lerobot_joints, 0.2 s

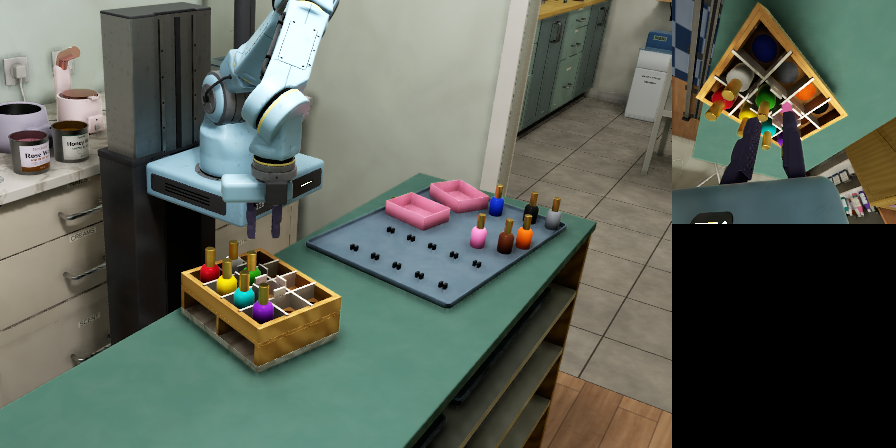R joints 22 46 -39 83 11 73 -41, 483 -406 1036, 1 0 -100, 72 70 1, 26. Torso joints 580. Base. Camera 1105 -1252 1524, -47 78 -41, 84 54 7
{"j1.pos": 21.6, "j2.pos": 46.1, "j3.pos": -38.7, "j4.pos": 82.7, "j5.pos": 10.9, "j6.pos": 72.7, "j7.pos": -40.8, "grip.pos": 36, "t1.pos": 580.4, "forward.pos": 0.0, "left.pos": 0.0, "turn_left.pos": 0.0}

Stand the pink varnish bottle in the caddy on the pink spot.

{"j1.pos": 15.4, "j2.pos": 43.8, "j3.pos": -39.6, "j4.pos": 87.7, "j5.pos": 12.0, "j6.pos": 69.9, "j7.pos": -41.0, "grip.pos": 36, "t1.pos": 580.0, "forward.pos": 0.0, "left.pos": 0.0, "turn_left.pos": 0.0}
